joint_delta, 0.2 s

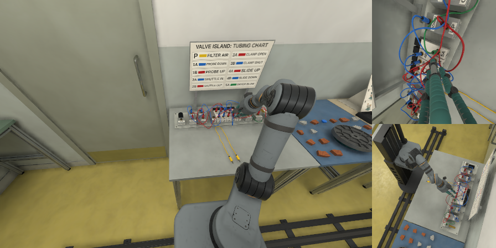R joints 38 -12 18 106 27 33 -32, 655 -240 97, 58 2 -81, -40 -86 -31, 28. Torso joints 597. Base. Head -5 44. Camera 23 161 636, 72 -6 -69, -9 -100 0

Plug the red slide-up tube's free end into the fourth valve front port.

R492524427499388607547500 B500500500
